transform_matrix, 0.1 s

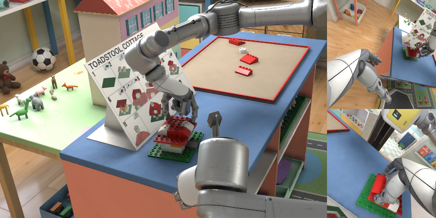R 632 -151 71, 0 0 -100, -89 45 0, 41, tips 12 12 133, 18 89 135, 7 49 68, -11 47 60. L 604 299 175, -53 -63 -57, -83 25 50, 104, tips 9 10 133, 25 -112 135, 6 -113 135, -11 -113 131. Base. Camera 719 974 716, -3 -88 -48, -100 7 -7
right matrix: -0.449 -0.894 0.002 0.632 -0.894 0.449 0.002 -0.151 -0.003 -0.001 -1.000 0.071; gripper: 0.041; thumb: 0.012 0.012 0.133; index: 0.018 0.089 0.135; middle: 0.007 0.049 0.068; ring: -0.011 0.047 0.060
left matrix: 0.173 -0.828 -0.533 0.604 -0.740 0.248 -0.625 0.299 0.650 0.502 -0.570 0.175; gripper: 0.104; thumb: 0.009 0.010 0.133; index: 0.025 -0.112 0.135; middle: 0.006 -0.113 0.135; ring: -0.011 -0.113 0.131
base: 0.000 0.000 0.000

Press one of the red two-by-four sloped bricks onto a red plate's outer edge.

right matrix: -0.449 -0.894 0.001 0.632 -0.894 0.449 0.001 -0.151 -0.001 0.000 -1.000 0.073; gripper: 0.040; index: 0.019 0.088 0.135; middle: 0.007 0.048 0.068
left matrix: 0.173 -0.828 -0.533 0.604 -0.740 0.248 -0.625 0.299 0.650 0.502 -0.570 0.176
